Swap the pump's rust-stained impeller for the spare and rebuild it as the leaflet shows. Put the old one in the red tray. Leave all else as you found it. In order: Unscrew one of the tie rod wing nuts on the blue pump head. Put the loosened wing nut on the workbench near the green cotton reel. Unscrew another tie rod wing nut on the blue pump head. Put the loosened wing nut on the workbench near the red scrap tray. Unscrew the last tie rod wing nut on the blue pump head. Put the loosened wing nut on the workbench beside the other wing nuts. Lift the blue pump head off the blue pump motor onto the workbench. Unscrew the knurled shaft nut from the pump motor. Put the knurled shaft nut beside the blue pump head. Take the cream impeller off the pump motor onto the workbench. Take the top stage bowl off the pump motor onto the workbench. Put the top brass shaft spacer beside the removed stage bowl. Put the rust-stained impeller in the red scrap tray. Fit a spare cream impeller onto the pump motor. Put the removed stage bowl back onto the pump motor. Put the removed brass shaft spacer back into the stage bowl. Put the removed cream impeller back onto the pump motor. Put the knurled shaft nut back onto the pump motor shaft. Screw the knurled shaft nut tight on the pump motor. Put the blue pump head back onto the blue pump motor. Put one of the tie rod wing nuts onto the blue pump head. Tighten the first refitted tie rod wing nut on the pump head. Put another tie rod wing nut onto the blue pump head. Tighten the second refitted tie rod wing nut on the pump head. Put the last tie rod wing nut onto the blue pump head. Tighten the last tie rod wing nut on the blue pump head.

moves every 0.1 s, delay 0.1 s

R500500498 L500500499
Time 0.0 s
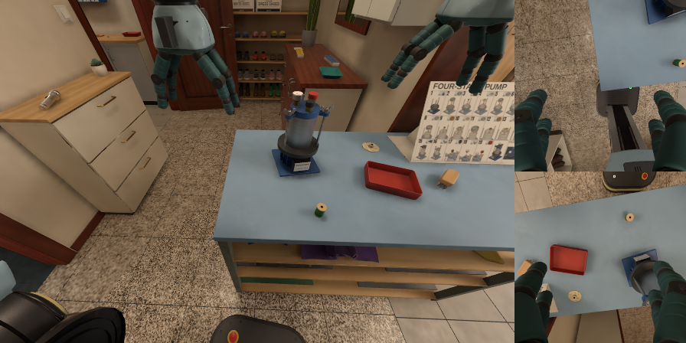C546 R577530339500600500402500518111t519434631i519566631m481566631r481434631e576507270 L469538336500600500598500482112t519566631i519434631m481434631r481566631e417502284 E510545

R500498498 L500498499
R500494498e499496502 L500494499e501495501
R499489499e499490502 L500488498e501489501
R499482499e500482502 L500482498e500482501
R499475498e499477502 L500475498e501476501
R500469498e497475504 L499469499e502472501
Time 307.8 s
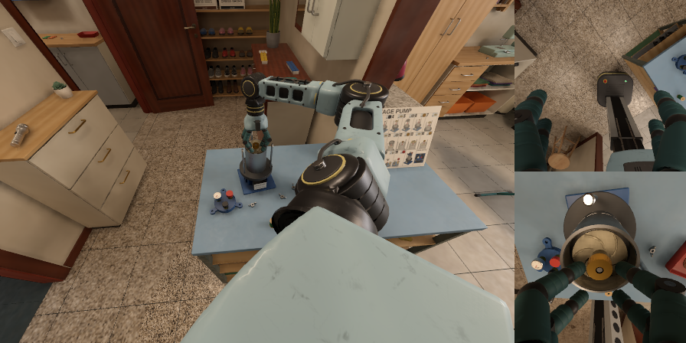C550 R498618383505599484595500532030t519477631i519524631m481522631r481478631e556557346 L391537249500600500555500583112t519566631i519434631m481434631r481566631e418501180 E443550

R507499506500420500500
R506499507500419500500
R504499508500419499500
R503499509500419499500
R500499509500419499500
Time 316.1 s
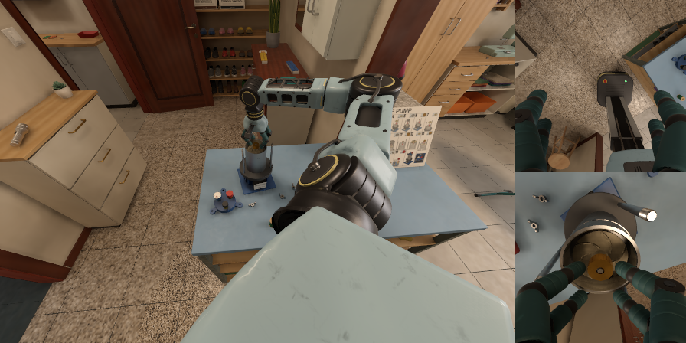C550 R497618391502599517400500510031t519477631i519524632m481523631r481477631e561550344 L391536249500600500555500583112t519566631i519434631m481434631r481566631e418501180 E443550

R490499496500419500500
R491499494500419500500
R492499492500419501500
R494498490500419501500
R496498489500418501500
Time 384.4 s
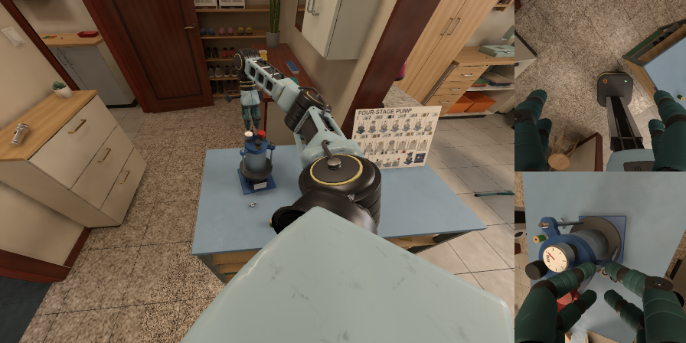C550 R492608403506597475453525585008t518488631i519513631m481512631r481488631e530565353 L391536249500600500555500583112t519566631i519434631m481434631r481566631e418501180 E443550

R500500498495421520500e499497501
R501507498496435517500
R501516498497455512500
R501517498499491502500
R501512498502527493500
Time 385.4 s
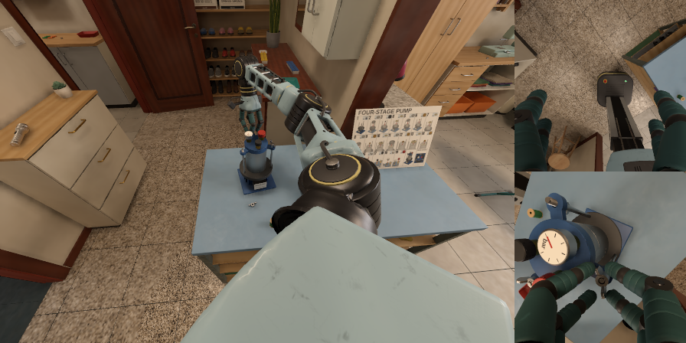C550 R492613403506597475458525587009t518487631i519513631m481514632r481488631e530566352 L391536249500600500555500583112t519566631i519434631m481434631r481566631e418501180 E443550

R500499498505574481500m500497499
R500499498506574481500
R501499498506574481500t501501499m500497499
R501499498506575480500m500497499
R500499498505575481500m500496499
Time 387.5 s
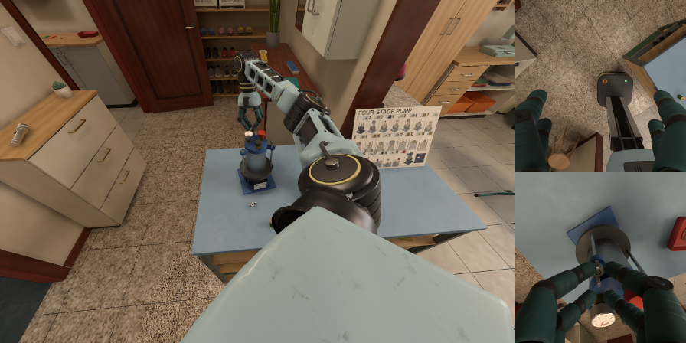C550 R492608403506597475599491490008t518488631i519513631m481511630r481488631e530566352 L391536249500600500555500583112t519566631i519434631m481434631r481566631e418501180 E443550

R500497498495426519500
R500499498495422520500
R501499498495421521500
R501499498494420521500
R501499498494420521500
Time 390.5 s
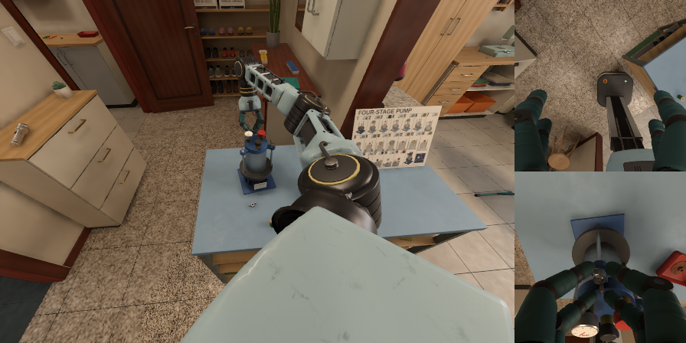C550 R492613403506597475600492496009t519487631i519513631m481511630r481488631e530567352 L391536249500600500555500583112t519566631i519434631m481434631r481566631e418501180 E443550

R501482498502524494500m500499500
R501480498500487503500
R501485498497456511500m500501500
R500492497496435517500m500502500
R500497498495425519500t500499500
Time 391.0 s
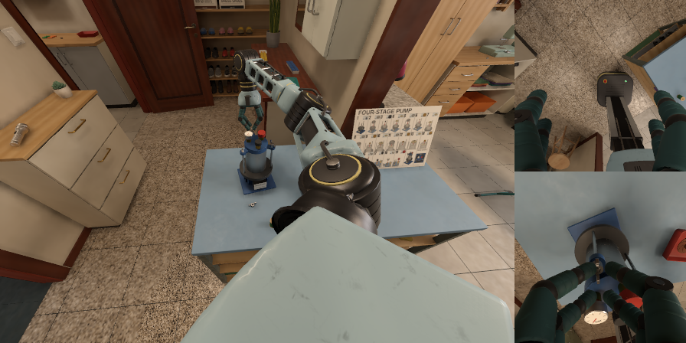C550 R492608403506597475600496509007t518489631i519513631m481511631r481488631e530565353 L391536249500600500555500583112t519566631i519434631m481434631r481566631e418501180 E443550

R500499498495422520500
R500499498494421520500
R500499498494421521500
R500499498494421521500
R501499498495420521500e500495502
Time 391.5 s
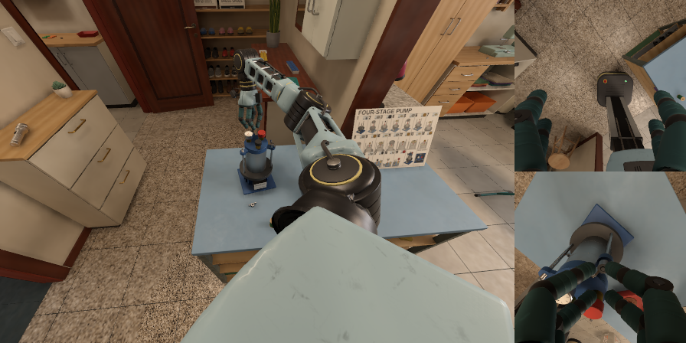C550 R492608403506597475549519585009t518488631i519513631m481513631r481488631e530565352 L391536249500600500555500583112t519566631i519434631m481434631r481566631e418501180 E443550

R501499498495420521500
R501499498495420521500
R501499498494421520500
R501499498494421520500
R500500498495422520500
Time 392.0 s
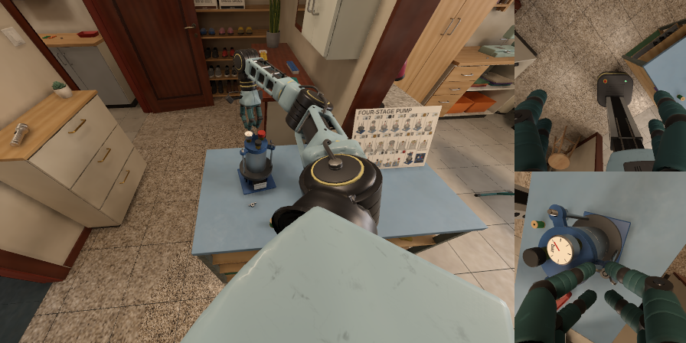C550 R492608403506597475435523573009t518488631i519513631m481513631r481488631e530564353 L391536249500600500555500583112t519566631i519434631m481434631r481566631e418501180 E443550

R500507498496435517500
R501516498497454512500
R501517498499491502500
R501512498502526493500
R501506498504553486500m500499500
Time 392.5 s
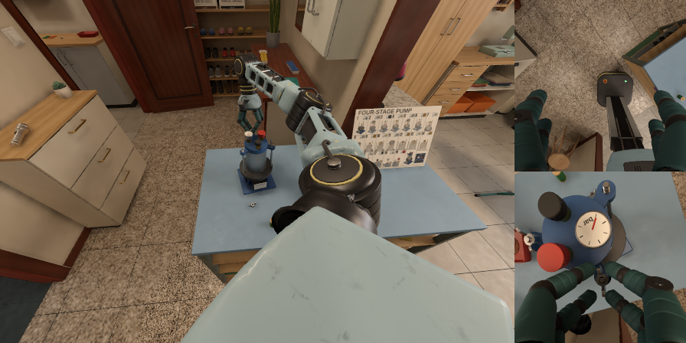C550 R492612403506597475407515534009t518488631i519513631m481514631r481488631e531565352 L391536249500600500555500583112t519566631i519434631m481434631r481566631e418501180 E443550

R501502498505567483500m500498500e500500500
R501500498505572482500
R501500498505574481500m500497500
R501499499505574481500t501500501
R500499498505574481500m500496499
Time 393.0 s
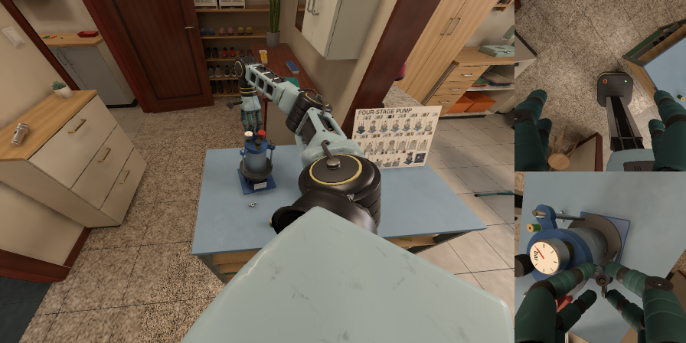C550 R492613403506597475477526594009t518487631i519513631m481515632r481488631e530566352 L391536249500600500555500583112t519566631i519434631m481434631r481566631e418501180 E443550

R500499498506574481500m500495499
R500499498506575480500t500502500
R500499498506575480500t500502499
R500499498505575481500
R500499498505574481500t500502499m500497499e498499500
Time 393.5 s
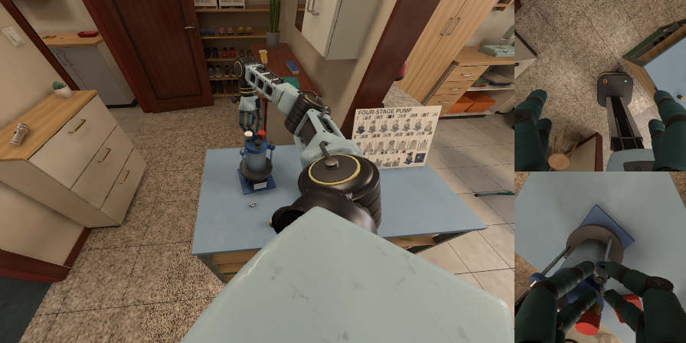C550 R492613403507597475565515575010t519487632i519513631m481512632r481488631e530566352 L391536249500600500555500583112t519566631i519434631m481434631r481566631e418501180 E443550

R501499498505574481500
R501499498505574480500m500497498
R501499498505573481500t499502499
R500500498504556485500
R501500498503535491500m500499499
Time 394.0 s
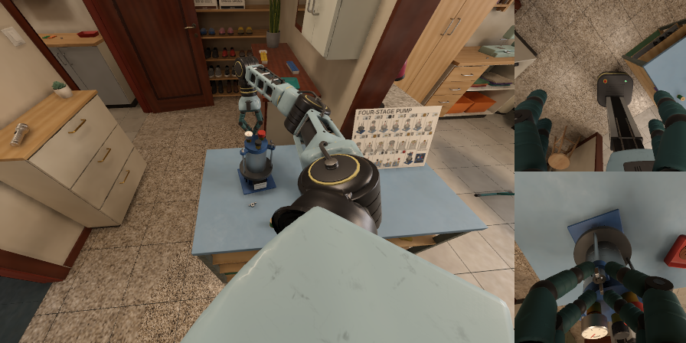C550 R492613403506597475597488479009t518487631i519513631m481511630r481488631e530567352 L391536249500600500555500583112t519566631i519434631m481434631r481566631e418501180 E443550

hold
R501499498
Rm500500501
hold
R501498498m500501501
R501491498500495501500t501501500
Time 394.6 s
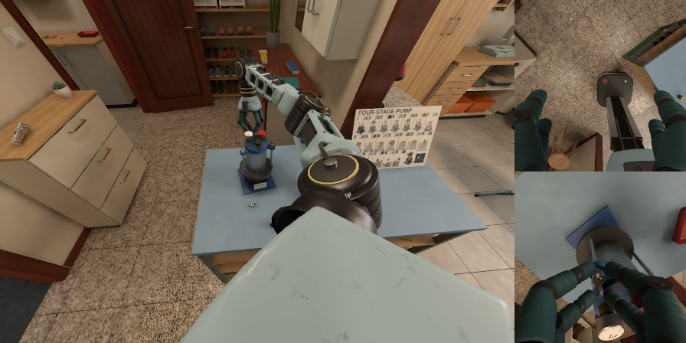C550 R492613403506597475593485466009t518488631i519513631m481512631r481488631e530567352 L391536249500600500555500583112t519566631i519434631m481434631r481566631e418501180 E443550

R501481498499489503500
R500480498498470508500m500501500
R500485498497450513500
R500493498496434517500
R500497498495426519500t500499500
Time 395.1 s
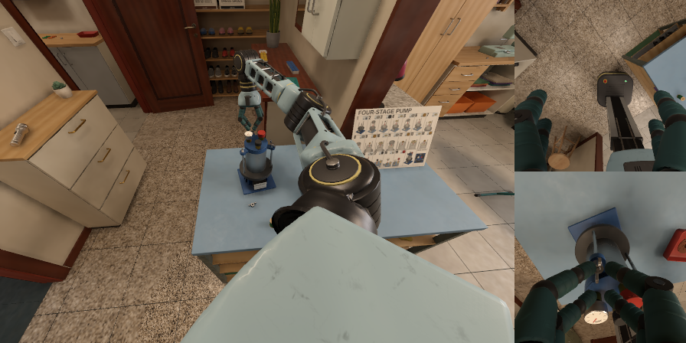C550 R492608403506597475600494499008t519488631i519513631m481512631r481488631e530566352 L391536249500600500555500583112t519566631i519434631m481434631r481566631e418501180 E443550

R500499498495422520500
R500499498494421520500e499495500
R501499498495420521500
R501498498495421521500
R501498498494421521500
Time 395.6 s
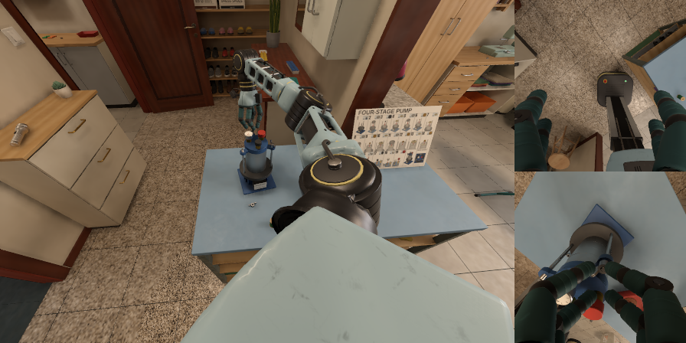C550 R492608403506597475549519585009t519487631i519513631m481513631r481488631e530564353 L391536249500600500555500583112t519566631i519434631m481434631r481566631e418501180 E443550

R501499499494421520500
R501499499494420520500
R500499498495420521500
R500499498495420521500
R501500498495422520500
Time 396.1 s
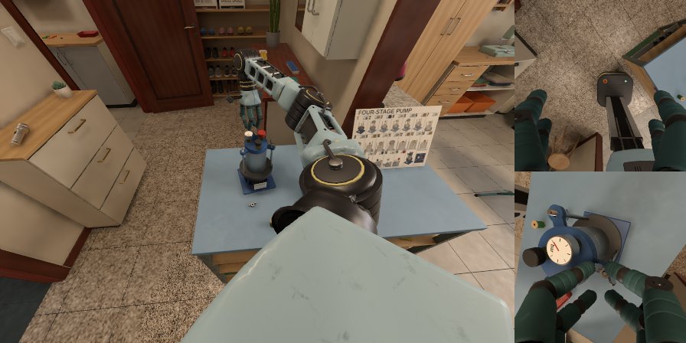C550 R492608403506597475435523572009t519487631i519513631m481513631r481488631e531564353 L391536249500600500555500583112t519566631i519434631m481434631r481566631e418501180 E443550

R501507498496435517500
R501517498497455511500
R500518498499491502500
R500512498502526493500e498502500
R500505498504553486500e499501499
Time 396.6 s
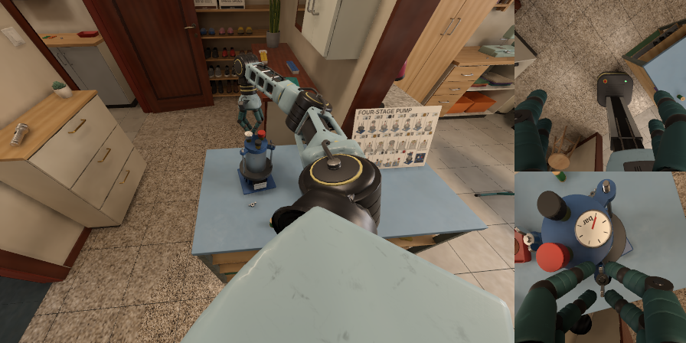C550 R492612403506597475405514529009t519487631i519513631m481513631r481488631e530565352 L391536249500600500555500583112t519566631i519434631m481434631r481566631e418501180 E443550

R501501498505567483500e499499501
R501500498505572482500
R501499498505574481500t499501500m500498499
R501499498505574481500m500497499
R501499498505574481500
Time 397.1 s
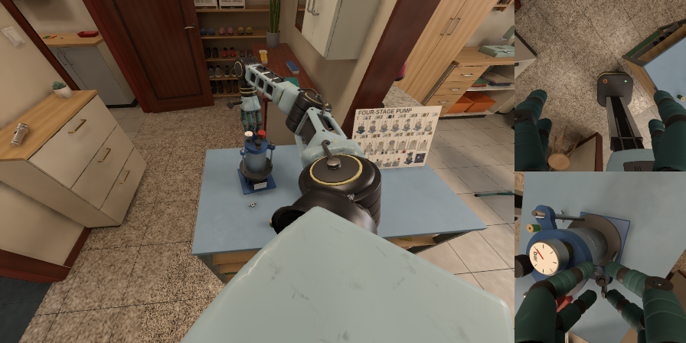C550 R492613403506597475467526591009t519487631i519513631m481515632r481488631e531565352 L391536249500600500555500583112t519566631i519434631m481434631r481566631e418501180 E443550

R501499498506574481500m500496499
R500499498506574481500m500496499
R500500498506575480500m500496499
R500500498505575480500
R500499498505575481500t501502499m500496499e498499501
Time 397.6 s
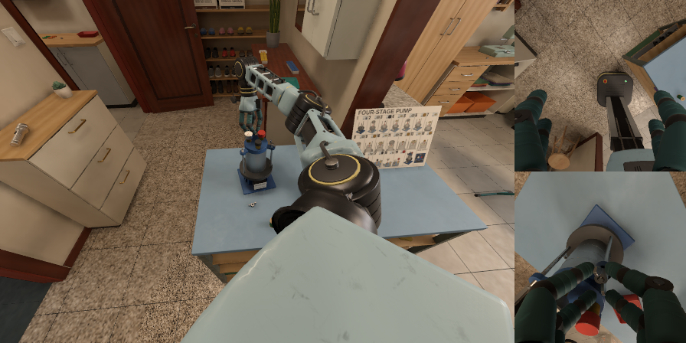C550 R492613403506597475564515575010t518486631i519513631m481513631r481488631e530566352 L391536249500600500555500583112t519566631i519434631m481434631r481566631e418501180 E443550

R500499498505574481500
R501499499506574481500
R501499498505572481500t500502500
R501491498504552486500m500498499
R501482498502524494500m500499499
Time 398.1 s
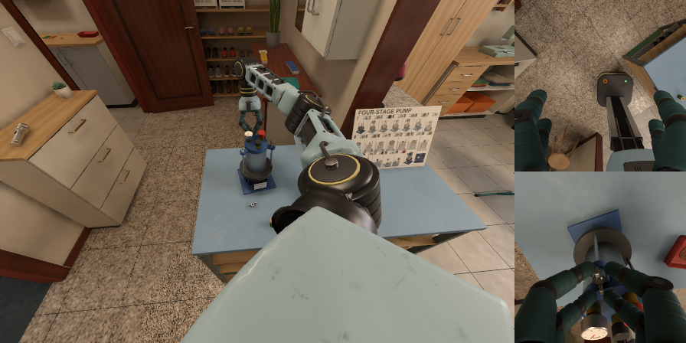C550 R492613403506597475597489480009t519487631i519513631m481511631r481488631e530567352 L391536249500600500555500583112t519566631i519434631m481434631r481566631e418501180 E443550

R501480498499486503500m500500499
R501485498497456511500m500502500
R501492498495435516500m500502501
R500497498495426519500t500499500m500502501
R500499498495422520500
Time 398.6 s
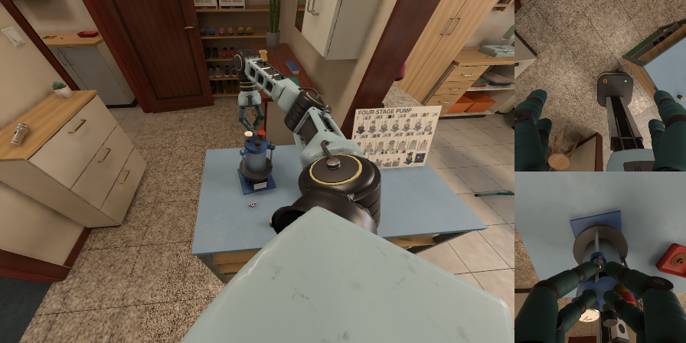C550 R492608403507597475596501529007t519489631i519513631m481512631r481488631e530565353 L391536249500600500555500583112t519566631i519434631m481434631r481566631e418501180 E443550

R500499498495421521500
R501499498494421521500e500497500
R501499498494421521500
R501499498494421521500
R500499498495420521500
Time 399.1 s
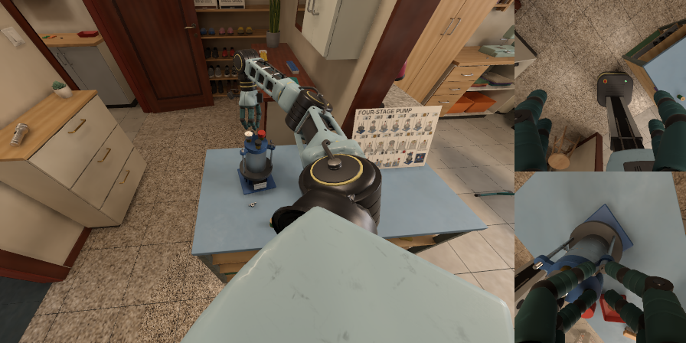C550 R492608403506597475529522593009t519488631i519513631m481512631r481488631e530564353 L391536249500600500555500583112t519566631i519434631m481434631r481566631e418501180 E443550

R500499499495420521500
R500499499495420520500
R501499498494421520500
R501500498494422520500e499495500
R501507498495435517500
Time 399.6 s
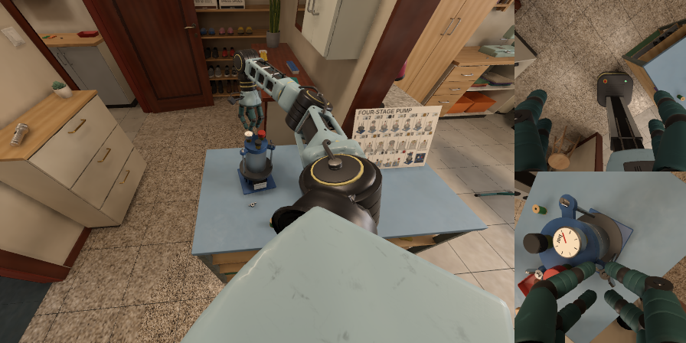C550 R492608403506597475427522565009t519488631i519513631m481512631r481488631e530564353 L391536249500600500555500583112t519566631i519434631m481434631r481566631e418501180 E443550

R501516498497455512500
R500517498500491503500
R500512498502526493500
R500506498504553486500
R501502498505567482500
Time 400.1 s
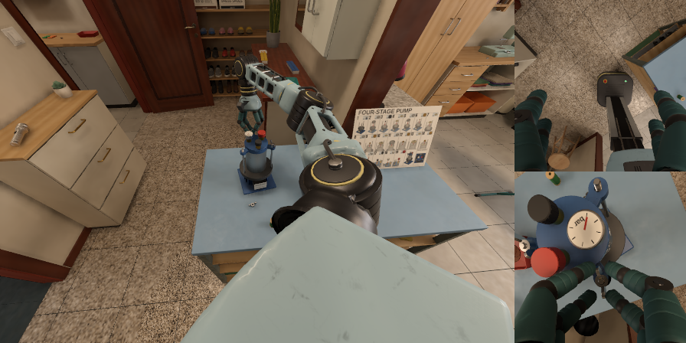C550 R492613403506597475410516540009t519488631i519513631m481514631r481488631e531564353 L391536249500600500555500583112t519566631i519434631m481434631r481566631e418501180 E443550

R501500498505572481500
R501500498505574481500m500497499
R501500498505574481500
R501499498506574481500m500496499
R501499498506574481500
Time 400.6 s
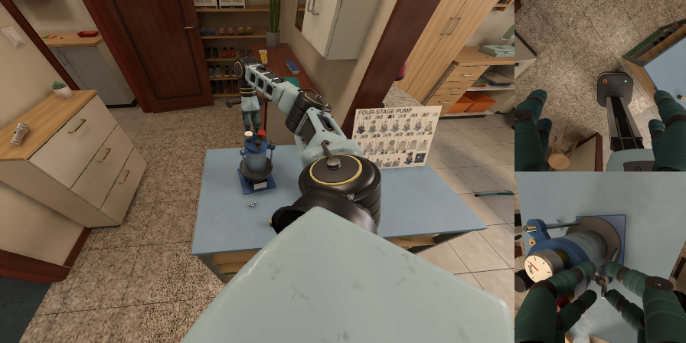C550 R492613403507596475498526597009t519487631i519513631m481514632r481488631e530566352 L391536249500600500555500583112t519566631i519434631m481434631r481566631e418501180 E443550

R501499498506574481500m500496499
R500499498505575481500m500496499e498499500
R500499498505575481500
R500499498505574481500
R500499498505574480500t500502499m500497499
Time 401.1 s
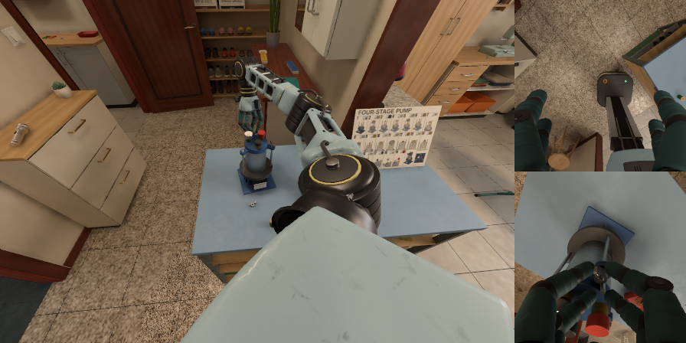C550 R492613403506597475585508552010t519487631i519513631m481512631r481488631e530566352 L391536249500600500555500583112t519566631i519434631m481434631r481566631e418501180 E443550

R500500498505574480500
R501499498505573481500
R501500498505556485500m500498499
R501499499503535491500
Rm500499499
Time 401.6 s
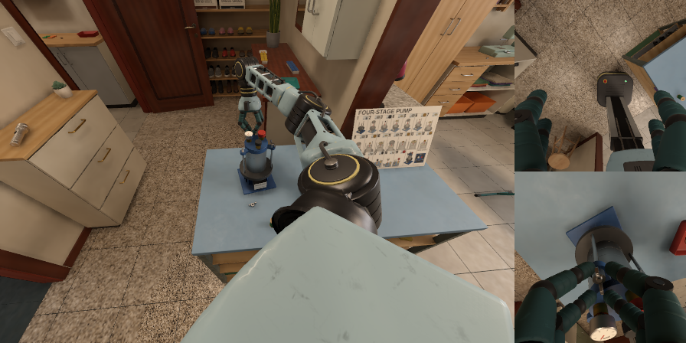C550 R492613403506597475595486471009t519487631i519513631m481511631r481488631e531567352 L391536249500600500555500583112t519566631i519434631m481434631r481566631e418501180 E443550

hold
hold
R501499498m500501500
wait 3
R501489498500494501500t500502500m500501501
R501480498499486503500
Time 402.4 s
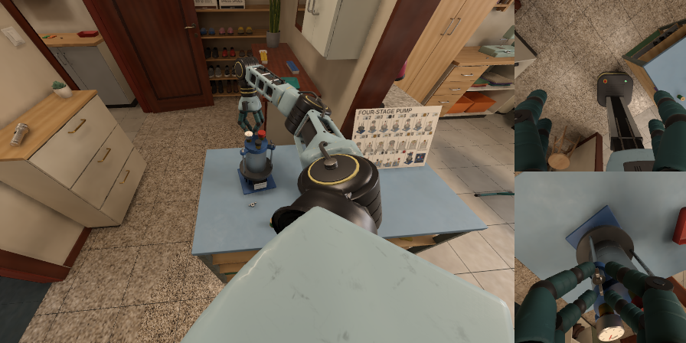C550 R492613403506597475593485466009t519487631i519513631m481512630r481488631e531567352 L391536249500600500555500583112t519566631i519434631m481434631r481566631e418501180 E443550

R501480498498466509500
R500486498496447514500
R500494498495432518500t500499500
R500498498495425519500e498496501
R500499498495422520500
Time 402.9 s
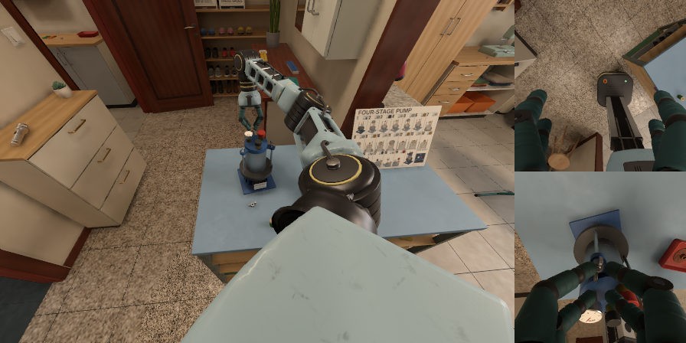C550 R492608403506597475597500523008t519488631i519513631m481513631r481488631e530565353 L391536249500600500555500583112t519566631i519434631m481434631r481566631e418501180 E443550

R500499498495421521500
R501499498494420521500
R501499498494420521500
R501499498495420521500
R500499498495420521500
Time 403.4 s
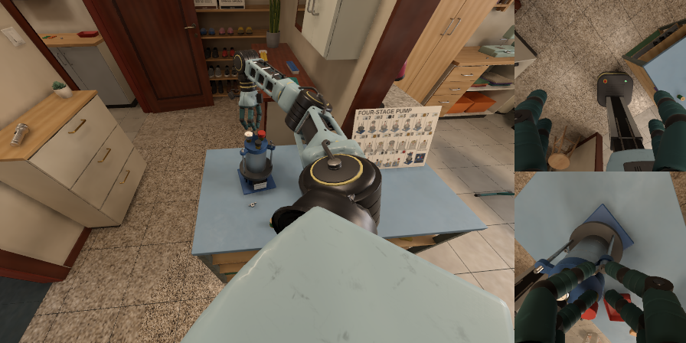C550 R492609403506597475524523594009t519488631i519513631m481513631r481488631e530564353 L391537249500600500555500583112t519566631i519434631m481434631r481566631e418501180 E443550

R501499498495421521500e499497502
R501499499494421520500
R501499499494421520500
R500500498495423520500
R500509498496438516500
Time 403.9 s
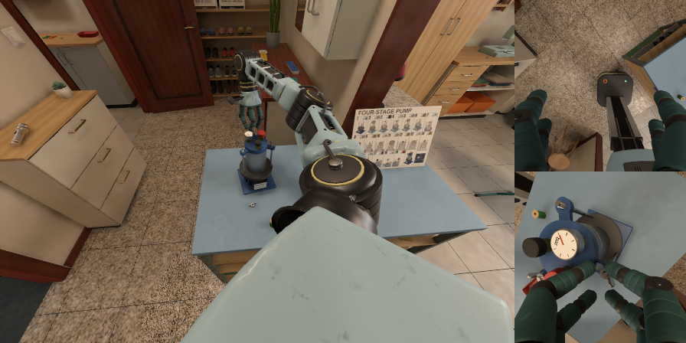C550 R492608403506597475424521562009t519488631i519513631m481513631r481488631e530564353 L391537249500600500555500583112t519566631i519434631m481434631r481566631e418501180 E443550

R500517498498461510500
R501517498500498500500
R501511498502533492500
R500504498504557485500e499500499
R501501498505568482500
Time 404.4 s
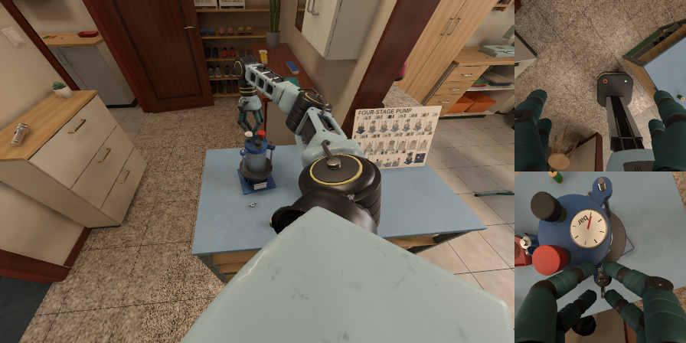C550 R492613403506597475411517543009t519487631i519513631m481514632r481488631e531565352 L391537249500600500555500583112t519566631i519434631m481434631r481566631e418501180 E443550

R501499498505572481500m500498499
R501499498505574481500m500497499
R501499498506574481500
R501499498506575481500m500496498
R501499498506574481500m500495498
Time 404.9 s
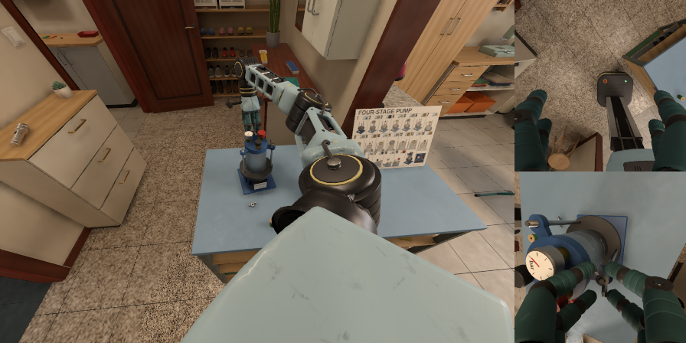C550 R492614403507597475491526596010t519487631i519513631m481515632r481488631e531565352 L391536249500600500555500583112t519566631i519434631m481434631r481566631e418501180 E443550

R500499498506575481500
R500499498505574481500t500502499
R500500498505574481500m500496499e497499501
R500500499505574481500
R500499499505575480500
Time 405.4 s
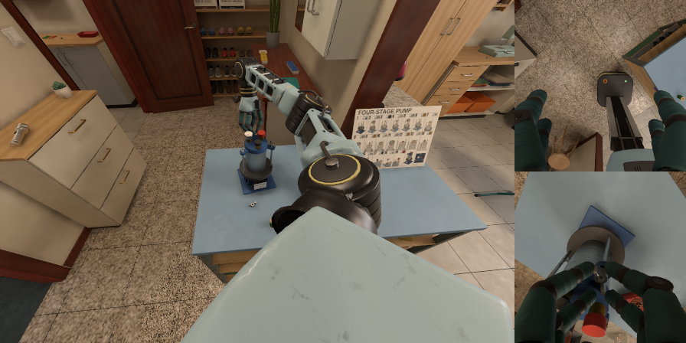C550 R492614403506597475575512565009t519487631i519513631m481512631r481488631e530566352 L391536249500600500555500583112t519566631i519434631m481434631r481566631e418501180 E443550

R501499498505575480500
R501498498505570482500
R501490498t500502500m500499500
R501481498502516496500
R501481498499479505500m500501500
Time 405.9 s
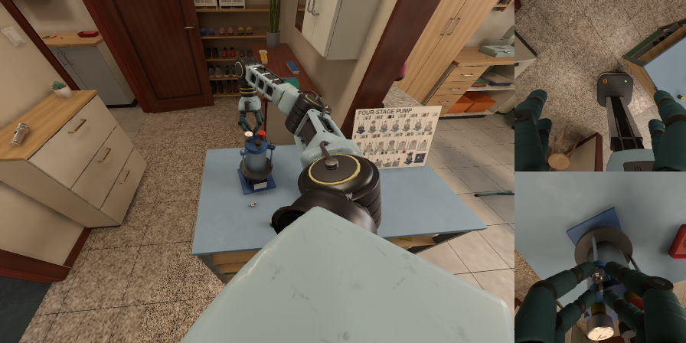C550 R493613403506597475597488478009t519487631i519513631m481510630r481488631e531566352 L391536249500600500555500583112t519566631i519434631m481434631r481566631e418501180 E443550

R501486498497451512500m500502500
R501493498495433517500t500501500
R500497498495425519500t500499500
R500499498494422520500
R500500498495421521500e501496501
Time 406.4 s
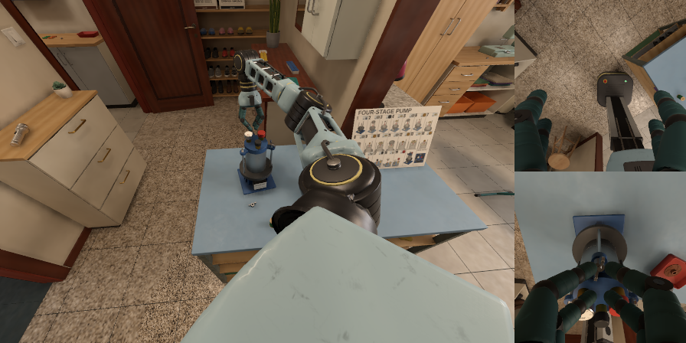C550 R493608403506597475594502533007t519489631i519513631m481512631r481488631e530565353 L391536249500600500555500583112t519566631i519434631m481434631r481566631e418501180 E443550

R500499498494421521500
R501499498495421521500
R501498498495421521500
R501499498495420521500
R500499498494420520500
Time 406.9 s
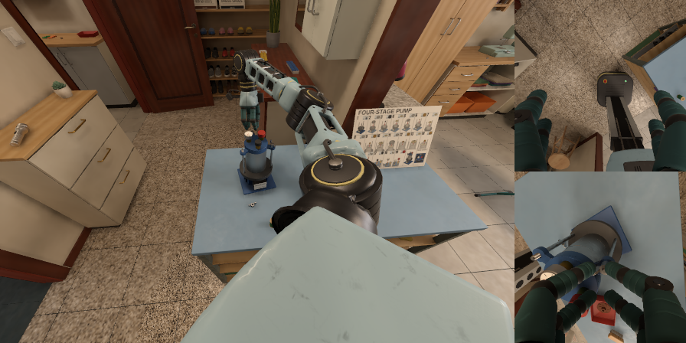C550 R492608403506597475503525597008t519488631i519513631m481512631r481488631e531564353 L391536249500600500555500583112t519566631i519434631m481434631r481566631e418501180 E443550

R500499498494420520500
R500499498494420520500
R501501498495424520500
R501509498496439516500
R501517498498461510500
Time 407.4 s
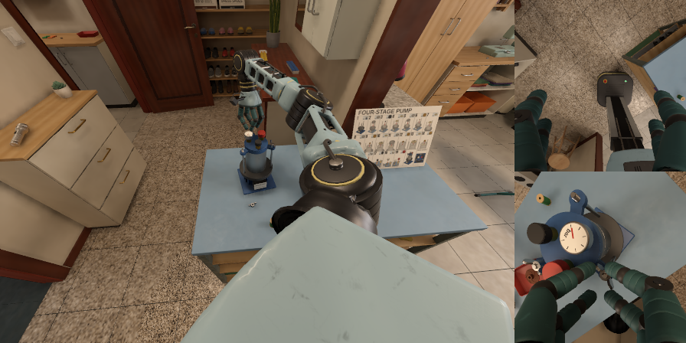C550 R492608403507597475418519553008t519488631i519513631m481512631r481488631e531564353 L391536249500600500555500583112t519566631i519434631m481434631r481566631e418501180 E443550

R500517498500497501500e499502500
R500511498502530492500m500501501
R501505498504554486500
R502501498505566483500
R501500498505570482500m500498500
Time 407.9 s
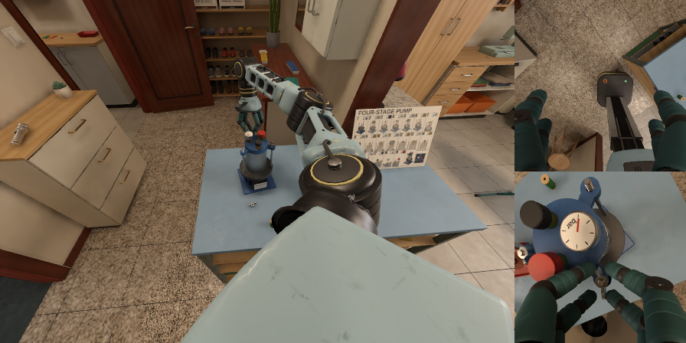C550 R492614403507597475420520557009t519487631i519513631m481515632r481488631e531565352 L391537249500600500555500583112t519566631i519434631m481434631r481566631e418501180 E443550

R501500498505571482500
R501500498505571482500m500496499
R501499498505571482500
R501499498505572482500m500495498
R500499498505572481500
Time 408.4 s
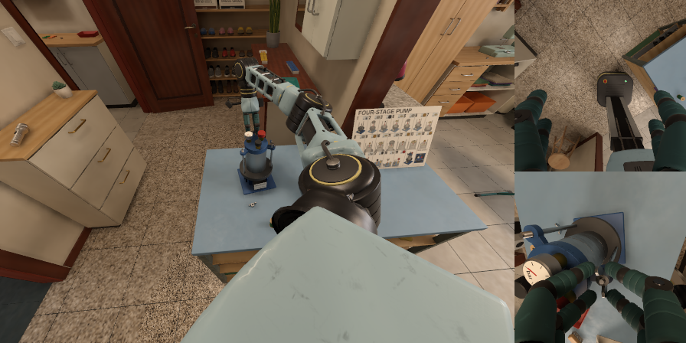C550 R493614403506597475506525597009t519487631i519513631m481515632r481488631e531566352 L391536249500600500555500583112t519566631i519434631m481434631r481566631e418501180 E443550

R500499498505572481500m500495498e498498500
R500499498505571481500
R500499498506571481500m500496499
R500499499506571481500
R500499499506571482500
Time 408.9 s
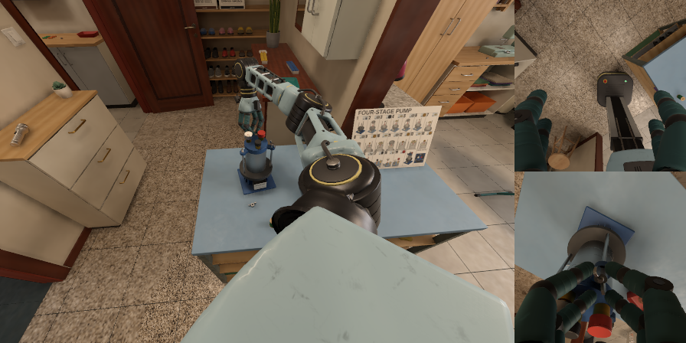C550 R492614403506597475581510557010t519487631i519513631m481512631r481488631e531566352 L391536249500600500555500583112t519566631i519434631m481434631r481566631e418501180 E443550

R501499499505571482500t500502500
R501499498505571482500
R501499498504568482500
R501500498504550487500t500503499m500498499
R501500498502530492500
